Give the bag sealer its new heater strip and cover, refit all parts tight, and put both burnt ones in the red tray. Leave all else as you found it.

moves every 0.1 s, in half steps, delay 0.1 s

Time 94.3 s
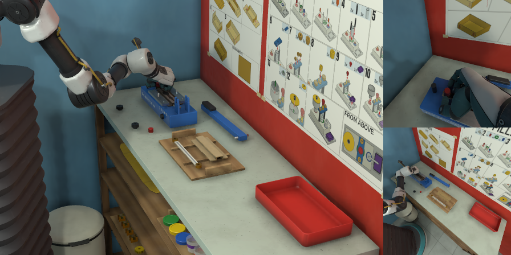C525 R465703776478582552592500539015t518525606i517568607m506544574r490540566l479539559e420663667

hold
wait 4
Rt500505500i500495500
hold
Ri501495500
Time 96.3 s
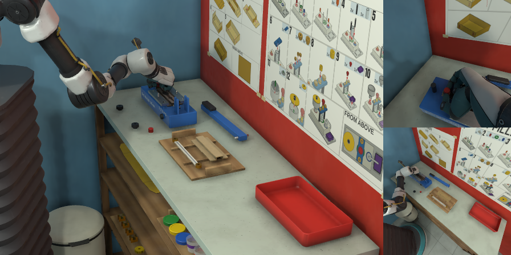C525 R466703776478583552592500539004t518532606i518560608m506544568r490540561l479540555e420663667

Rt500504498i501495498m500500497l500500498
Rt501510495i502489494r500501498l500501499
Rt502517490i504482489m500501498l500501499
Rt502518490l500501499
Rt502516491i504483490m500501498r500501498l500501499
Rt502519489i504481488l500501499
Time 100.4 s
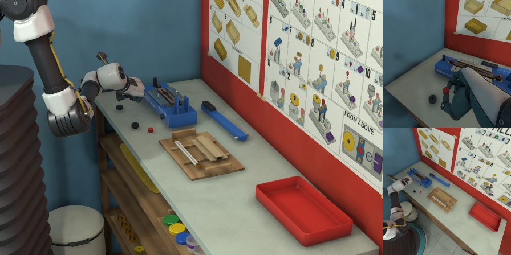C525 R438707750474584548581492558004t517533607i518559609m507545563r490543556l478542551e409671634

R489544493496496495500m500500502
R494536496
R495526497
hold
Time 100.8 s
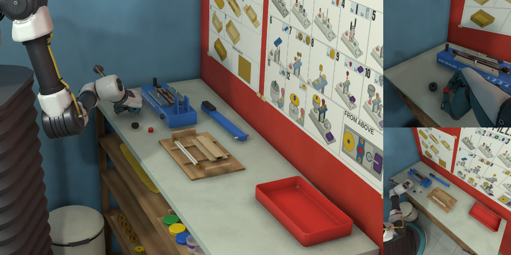C525 R437716748475585545580492560004t517533607i518559608m506545565r490543557l479541552e407672634

hold
hold
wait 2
R499498503
hold
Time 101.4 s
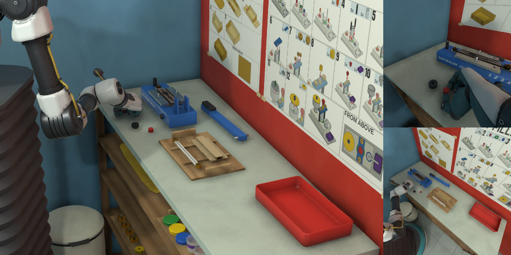C525 R437718748475585545580492560004t517533607i518559608m507545565r490543557l479541552e407672634

hold
hold
Rt501503498i501496498r500500501
Rt500501499i500499499r500499500
Rt500499500i500501500r500500499
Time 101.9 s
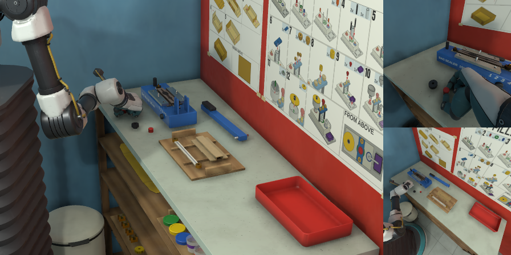C525 R437718748475585545580492560004t517533607i518559608m506545565r490543558l479541552e406672635

Rt500496501i500503500r500500499
Rt500494500i500505500
Rt499489501i498511499m500499504r500498503l500500502
Rt499490500i499508499m500499506r500497504l500499503
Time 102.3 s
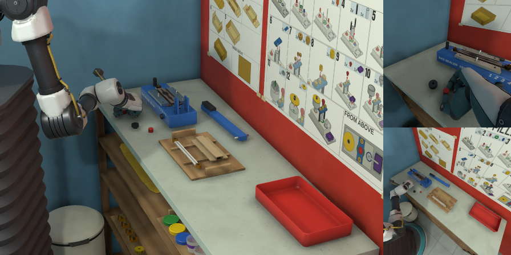C525 R437718748475585545580492560011t517528607i518564608m506545565r490542557l479541552e406672635

Rt499492499m500499507r500499506
Rr500500504l501498503
Rm500500503r500501503l501498503
Ri500499500r500500502
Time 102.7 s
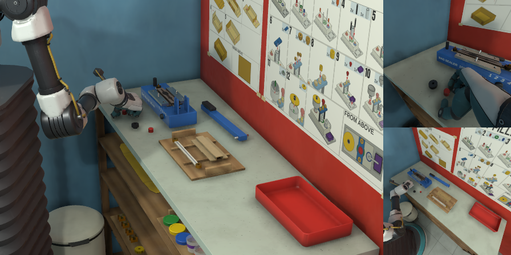C525 R437718748475585545580492560022t517519606i517570608m506543573r490540563l479539556e407672635

Rt500501500r500500502l500500502
hold
Rt500502500
Rt500502500l500501501
R498490501t500499500i500503500
R498478501
R498464501t500500501
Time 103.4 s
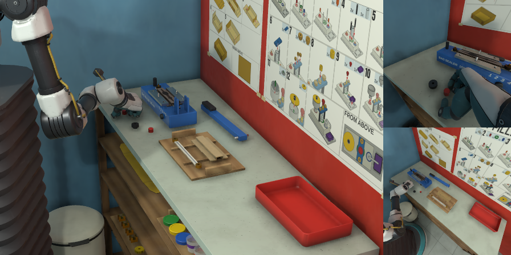C525 R437717748475585545580492560022t517520606i517571608m506544574r490540566l479539559e407672634

R500458500
R503458501t500502500
R505458503497500499500
R508454504494504496500
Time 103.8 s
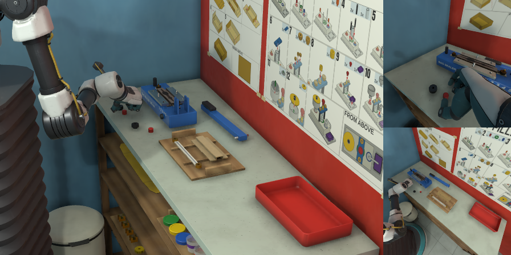C525 R437710748475585545580492560021t517521607i517572608m506544574r490540566l479539559e409671634

R515444506489510491500
R523438505486514488500
R528438508485516486500
R536446507485518486500
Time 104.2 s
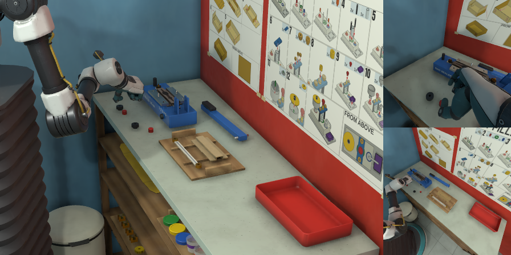C525 R441700749482590541583491555021t517522606i517572608m506544574r490540566l479539559e410671639

R545460510485518486500
R558474511482518485500
R567488512481518485500
R573494512480520483500
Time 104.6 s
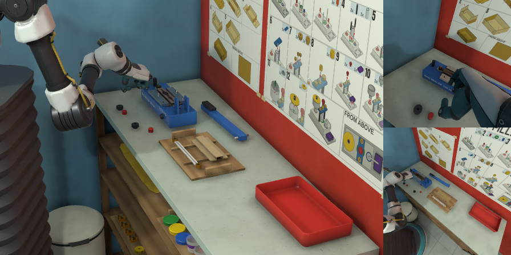C525 R451694750495594532588489547021t517522606i517572608m506544574r490540566l479539559e413670648

R574496514482520483500
R563502511485518486500
R543514509491512490500
R524518503494506494500
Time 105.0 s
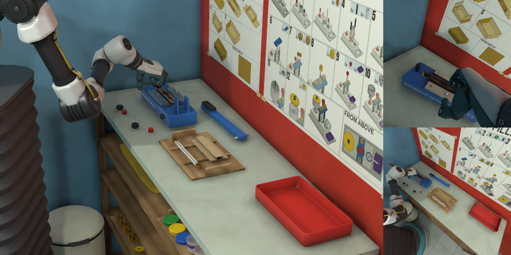C525 R464695752507597522592486537021t517522606i517572608m506544574r490540566l479539559e416667657

R509512501
hold
hold
R497496499
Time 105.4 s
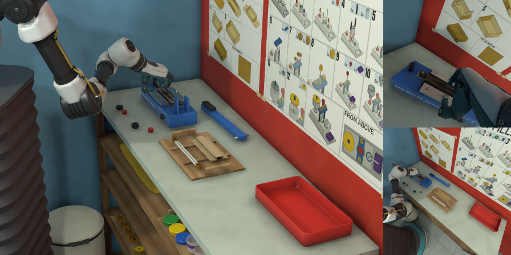C525 R467697752509598520592484536021t517522606i517572608m506544574r490540566l479539559e416667658

hold
hold
hold
R497496497
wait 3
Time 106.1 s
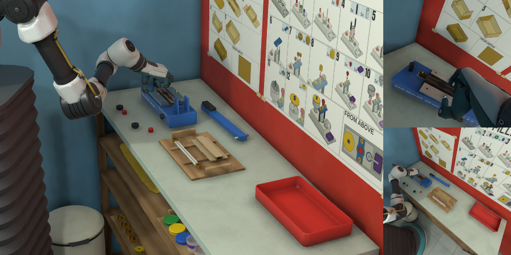C525 R467697752509598520592484536021t517522606i517572608m506544574r490540566l479539559e416667657

R500506500500502500500
R502516499
R499524498
R499524498
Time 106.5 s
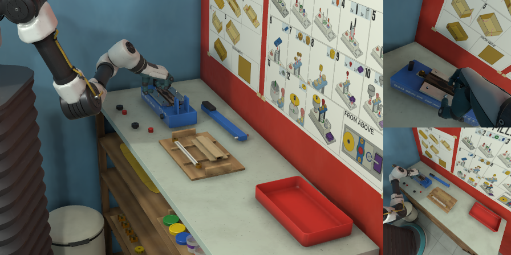C525 R467700752509598520592485536021t517522606i517572608m506544574r490540566l479539559e416667657

R497524499
R497522499
R497514499
hold
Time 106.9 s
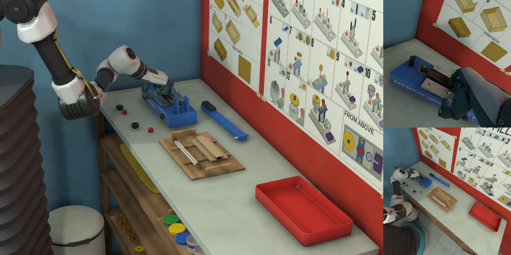C525 R467704752509598520592484536021t517522606i517572607m506544574r490540566l479539559e415668657

hold
Rt500505500i500496501
hold
Ri500495500
Ri500495500
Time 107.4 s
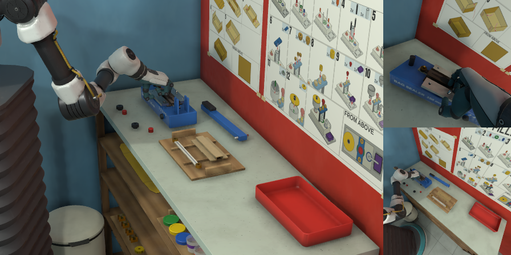C525 R467704752509598520592484536015t517526606i517569607m506544574r490540566l479539559e415668657

Rt500501500i500495500
Rt500497500
Ri501496501
Rt500502500i500499500
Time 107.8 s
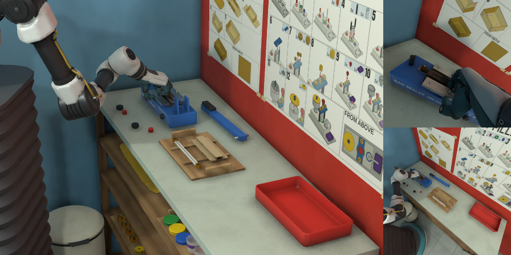C525 R467704752509598520592484536014t517525606i518564607m507544574r490540566l479539559e415668657

Rt501507498i501496498m500500498r500500498l500500498
Rt501511496i501493496m500500497r500500497l501500497
Ri502491496m500500497
Rm500500497r500500497l501501497
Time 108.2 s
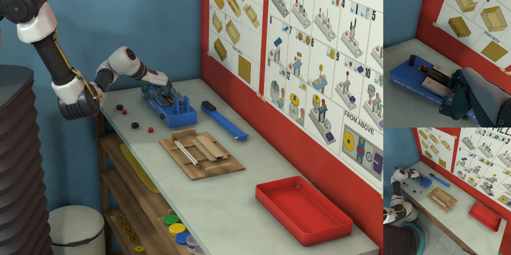C525 R467704752509598520592484536012t517527607i518564607m507544572r490540563l479539557e415668657

Ri501490496m500500497r500500497
Rt500509496m500500497l500500498
Rm500500497r500500497l500500498
hold
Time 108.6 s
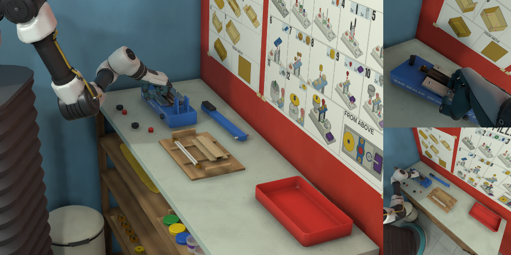C525 R467704752509598520592484536012t517527607i518564608m507544568r491540560l479540554e415668657

R500496500m500500497r500501497l500501498
R500490500
R500482500
R498476501m500501498r499501499l500501499
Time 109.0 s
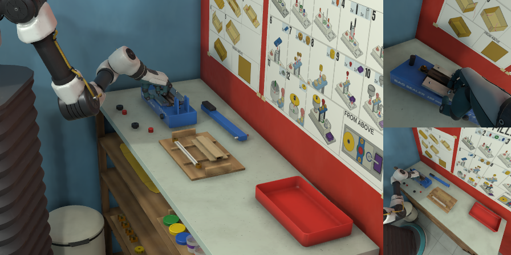C525 R467704752509598519592485536012t517527607i518564608m507544565r491541557l479541552e415668657

R498472501
R498472501
R499472498r500501499
R497470499
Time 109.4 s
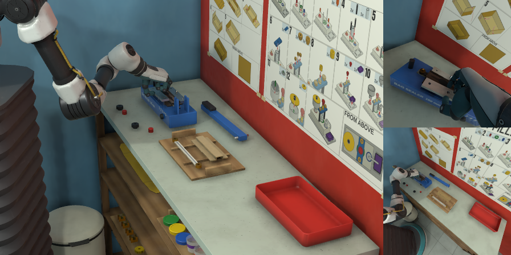C525 R467700752509598519592484536012t517527607i518564608m507545563r490542557l478542551e416667657

R491472490
R476478472
R459486450
R444492430
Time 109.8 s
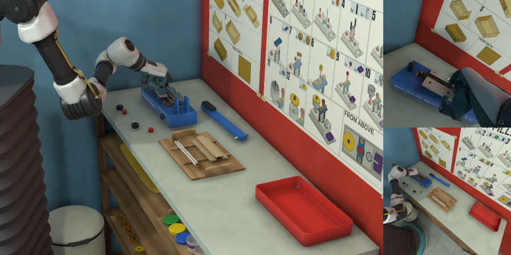C525 R465696749509598520592484536012t518527607i517564608m507545563r490542556l478542551e415669653

R438498426
R444502430
R456518447501500502500
R472540465
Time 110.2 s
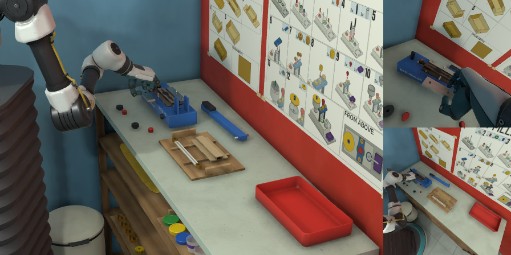C525 R454696736509598520592484535012t518527607i517564608m507545563r490542556l478542551e409672640

R484560482
R494570494
R497568499
R498556501
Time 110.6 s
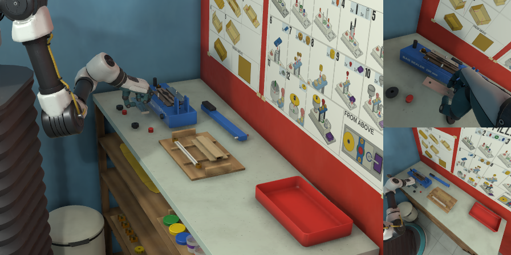C525 R452707733508598520592485536012t518527607i517564608m507545563r490542556l478542551e406672636

R498540501
R498530501
R498522501
hold
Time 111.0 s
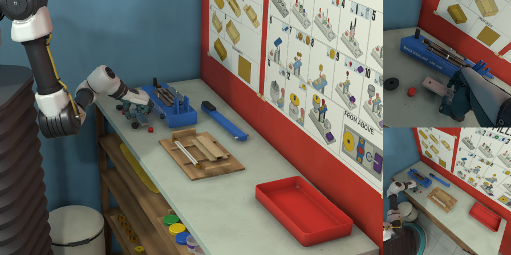C525 R452715733508598520592485536012t518527607i517564608m507545563r490542556l478542551e404673636

hold
R498496501
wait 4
R499498503
hold
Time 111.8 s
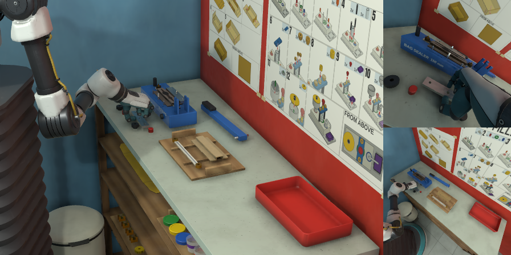C525 R452716733508598520592485536012t518527607i517564608m507545563r490542556l478542551e404673636

hold
hold
Rt499507497i502492496
Rt500502499i501497499
Rt500499500i500501500
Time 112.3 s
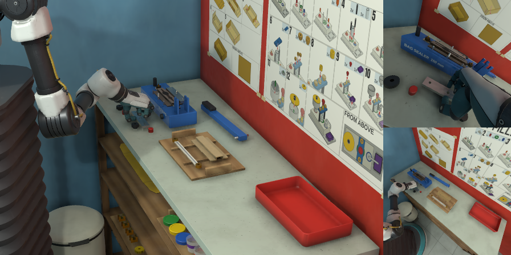C525 R452716733508598520592485536012t517527607i518564608m507545563r490542556l478542551e404673637

Rt500496500i499503500
Rt500494500i499506500
Rt499492501i499510500m500499505r500500503l501498502
Rt499495499m500498507r500499504l500499503
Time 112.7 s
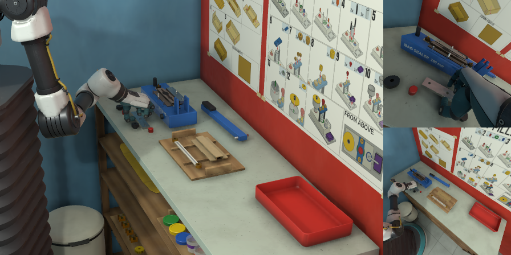C525 R452716733508598520592485536021t517521607i517571608m507544564r490542557l479541552e404673636

Rt499498499i499504499m500498507r500498507l500498506
Rm500500506r500500504
Rr500500503l500500503
Rm500501503r500500502l501500502
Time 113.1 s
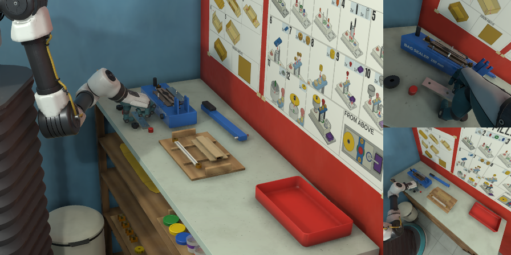C525 R452716733508598520592485536025t516519606i516575607m507543573r490541563l478539557e404673636

hold
Rr500500502
Rr500500502l500500501
Rr500499501
Rr500499501
R498490501t500501500i500499500
R498476501t500504499i500496499m500500498r500500499l500500499
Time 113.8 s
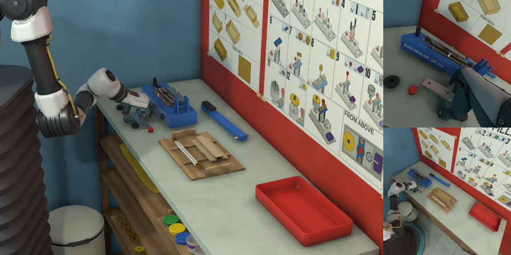C525 R452716733508598520592485535025t516519606i516574607m507544574r490540566l479539560e404673636

R498462501t500501500i500499500m499500500r499500500l501500500
R498456501t501504499i501496499m500500498r500500498l500500499
R500456500t500499500i500499500m500500501r500500501l500500501
R501456502t500504499i500495499m500500499r500500499l500500499
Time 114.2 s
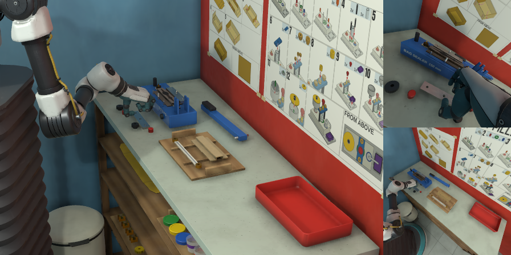C525 R452709733508598520592485535019t517522606i517571607m506544573r490540565l478539559e405672636

R507454508499498503500t500499501i500501501m500500501r500500501l500500501
R513448515497498505500m500500501
R524444524495498510500
R535444531494498515500
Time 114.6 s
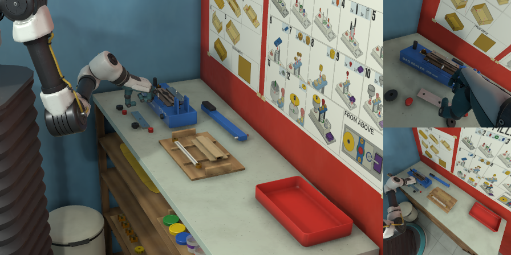C525 R454701735505598519592488536020t517522607i517571607m506544574r490540566l478539560e411671640

R546454540493498517500
R555468547493496517500
R565484557491496518500
R577492568490496520500
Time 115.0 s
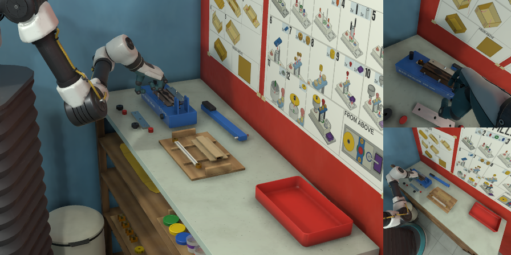C525 R464695743493599514592500539021t517522607i517571607m506544574r490540566l478539560e424665650

R582494572490498520500
R582496570492498520500
R567502556492498515500
R546512540495498510500
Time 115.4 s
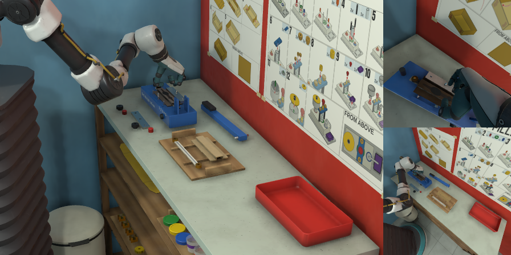C525 R479695756480598508590515540021t517522607i517571607m506544574r490540566l478539560e432656669

R523518520497498505500
hold
hold
hold
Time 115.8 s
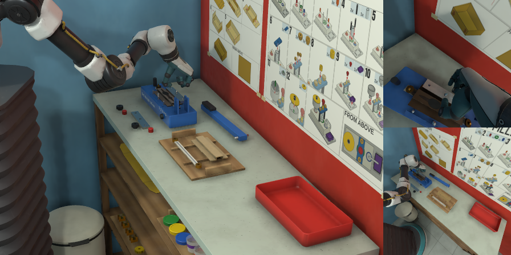C525 R482697759477597506590518541021t517522607i517571607m506544574r490540566l478539560e432653674

hold
hold
hold
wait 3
R497506497
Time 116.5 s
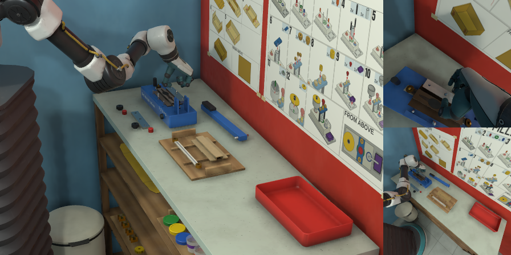C525 R482697759478597507590518540021t517522607i517571607m506544574r490540566l478539560e432653674

R496516495
R496524495501500502500
R499522496
R499522498
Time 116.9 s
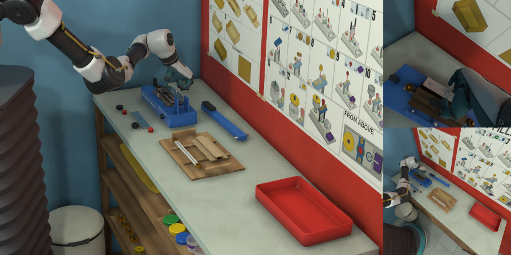C525 R481702758477597507590518541021t517522607i517571607m506544574r490540566l478539560e431654673

R497520499
R497512499
hold
hold
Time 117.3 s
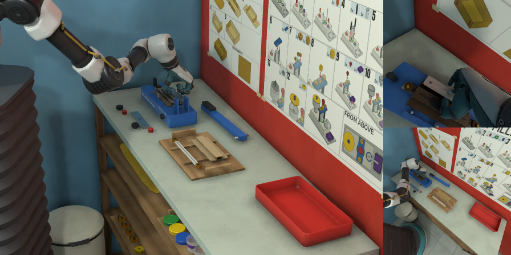C525 R482704758477597507590518541021t517522606i517571607m506544574r490540566l478539560e430654674

Rt500505500i500495500
hold
Ri500495500
Ri501495500
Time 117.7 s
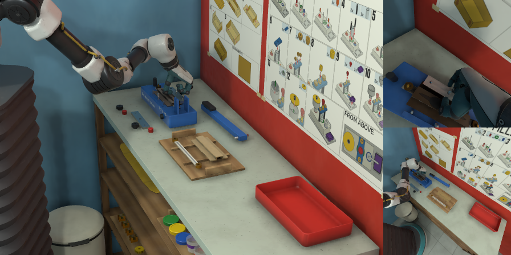C525 R482704758477597507590518541015t517525606i517567608m506544574r490540566l478539560e430654674

Ri501495500
Rt501503501i501495500
Rt501504501i500501500
Rt500501500i500499499
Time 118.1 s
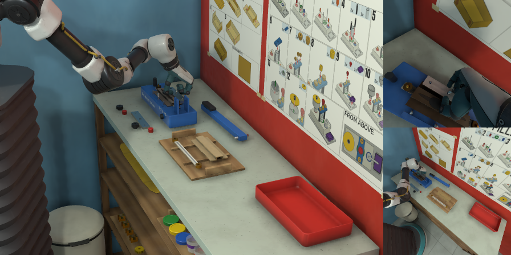C525 R482704758477597507590518541012t517527607i518565608m506544574r490540566l478539560e430654674

Rt500503498i500496498m500500498r500500498l501500498
Ri501494498m500500497r500500497
Rm500500497r500500497l501500497
Ri501495498m500500497r500500497
Rm500500497r500500497l500500498
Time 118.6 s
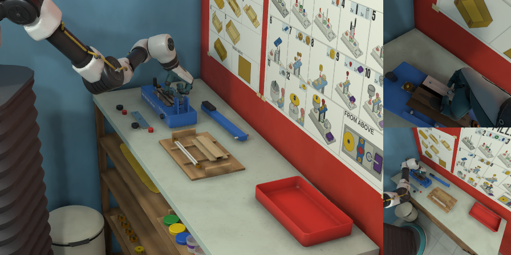C525 R482704758477597507590518541011t517528606i518565608m506544571r490540563l479539557e430654674

Rm500500497r500500497l500500498
hold
Rm500500497r500501498l501501498
Rt500505498i501492497l500501498
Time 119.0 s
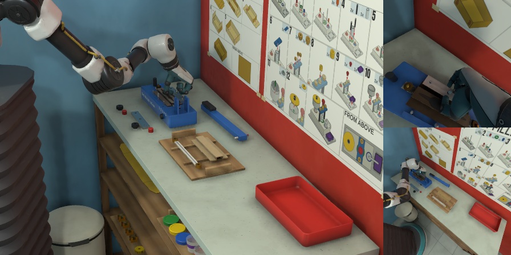C525 R482704758477597507590518541011t517528606i518565608m506544567r490540560l479540554e430654674

Rt500508497i501490496m500500497r500501498
Rm500501498l500501498
Ri502489495m500501498r500501498
hold
hold
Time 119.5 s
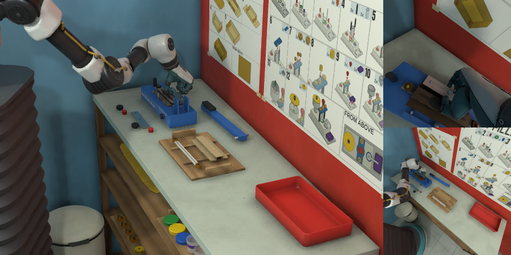C525 R482704758477597507590518541012t517528607i518565608m506545564r490541557l479541552e430654674

R497494497t500508496m500500499r499501499l500501499
R497486499
R497478499
R496472499
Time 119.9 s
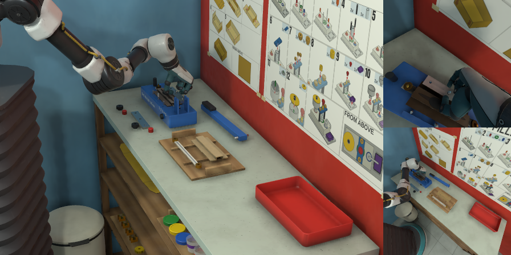C525 R482703758477597507590519540012t517528607i518565608m506545563r490542556l478542551e431654674

R497472497
R497474499
R497474499
R494472500
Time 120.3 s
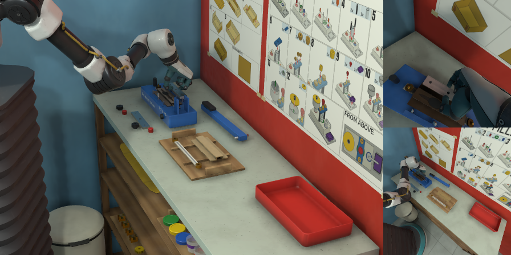C525 R481699758477597507590518540012t517528607i518565608m506545563r490542556l478542551e431653673

R475472502
R453478505
R422486513
R402494515
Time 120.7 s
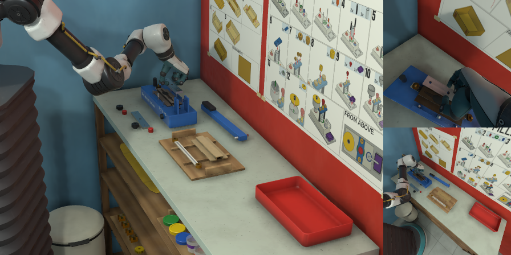C525 R474696759477597507590518540012t517528607i518565608m506545563r490542556l478542551e429655673

R386496518
R382498519
R385496521
R389498519
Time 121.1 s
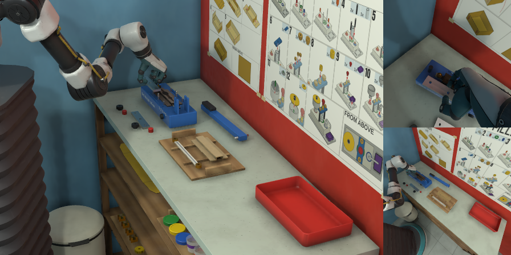C525 R453696763477597507590518540012t517528607i518565608m506545563r490542556l478542551e415661675

R402500515
R420508511
R446528507
R468550504503498501500
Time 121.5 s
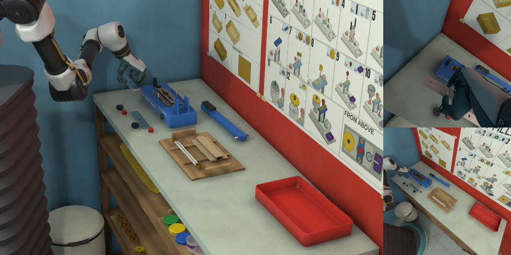C525 R438698766477597507590518541012t517528607i518565608m506545563r490542556l478542551e402664677

R485566501
R496570499
R497558499
R497544499
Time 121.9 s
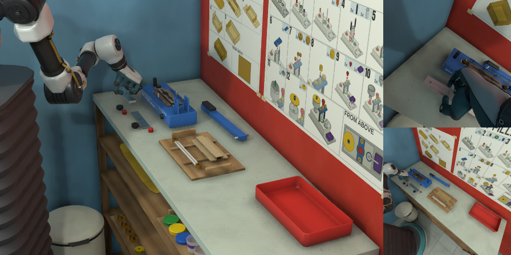C525 R436711767476597507589518541012t517528607i518565608m506545563r490542556l478542551e400665676

R497532499
R497528499
R499516496
hold
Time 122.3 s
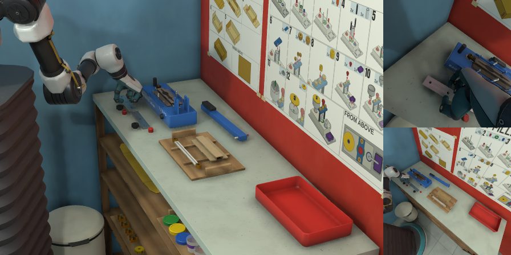C525 R436717767477597507589518541012t517528607i518565608m506545563r490542556l478542551e400665675

R499496498
hold
hold
R497496499t500504498i500495498
Rt499500500i500499500
